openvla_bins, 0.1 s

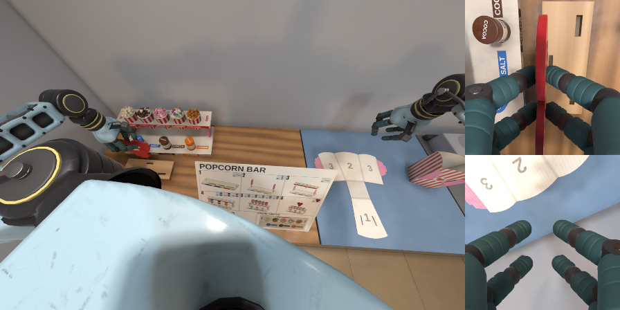R 529 -84 546, 13 26 96, -84 -49 24, 17, tips 19 -17 131, 19 17 131, -19 17 131, -19 -17 131. L -386 -40 590, 18 41 89, -6 91 -41, 0, tips 19 8 130, 19 -8 131, -19 -9 128, -19 8 128. Base. Head 27 62. Camera 681, 0 -47 -88

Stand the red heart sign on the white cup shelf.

128 128 128 128 128 128 41 128 128 128 128 128 128 128 128 128 128 128 128 133 109 121 128 127 127 0 128 128 128 128 128 128 128 128 128 128 128 128 128 128 128 128 128
